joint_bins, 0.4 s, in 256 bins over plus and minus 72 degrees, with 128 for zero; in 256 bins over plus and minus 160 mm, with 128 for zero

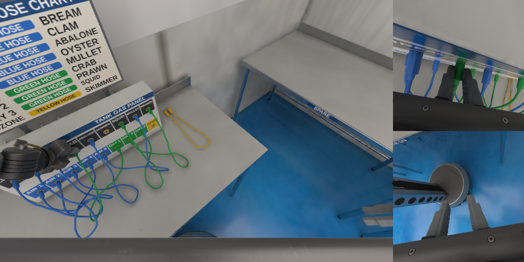R joints 39 106 -83 118 -34 24 55, 222 -490 237, 9 54 -84, 74 -60 -30, 30. L joints 46 82 -82 120 -22 -37 148, 450 465 191, 59 0 -81, 58 -70 42, 14. Torso joints 924. Base. Head 0 54. Camera 123 1 789, 58 0 -81, 0 -100 0

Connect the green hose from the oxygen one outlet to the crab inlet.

128 128 128 128 128 128 128 69 128 128 128 128 128 128 128 70 128 128 128 128 128 128
